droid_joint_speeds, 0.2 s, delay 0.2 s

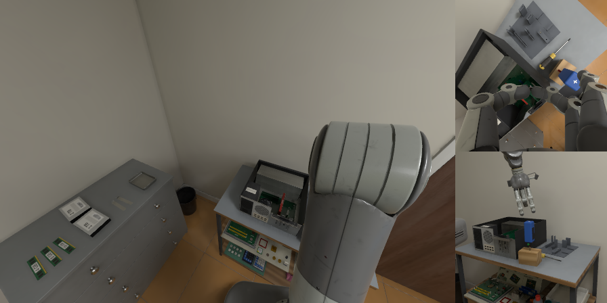R joints -19 16 -50 117 9 44 108, 531 -220 1098, 24 -12 -96, -93 -32 -20, 2, tips 0 -14 158, 30 97 176, 0 11 160, -30 95 176. Torso joints 818. Base. Camera 26 166 1701, 79 9 -61, 11 -99 0

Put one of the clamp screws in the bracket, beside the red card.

[-0.47, -0.20, 0.07, 0.17, -0.44, 0.14, 1.17, 1.00, 0.000, 0.000, 0.000, 0.000, 0.000, 0.000, 0.000, 0.000, 0.000, 0.000, 0.000, 0.000, 0.002, 0.000, 0.000, 0.00]
